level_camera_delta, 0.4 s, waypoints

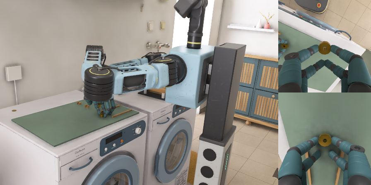R -146 545 1322, 1 100 0, -79 1 61, 24, tips 18 -19 132, 19 21 132, -19 17 131, -19 -16 131. L -173 421 1123, 0 100 -1, -24 -1 -97, 20, tips 18 18 130, 19 -18 130, -19 -6 126, -19 6 126. Base. Camera 1420, 2 30 95, 100 -6 0

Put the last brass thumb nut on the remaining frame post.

R500500500500500500483t500513493i500479490m500483491r500517491 L500500500500500500485t500485495i500521491m500508496r500492496
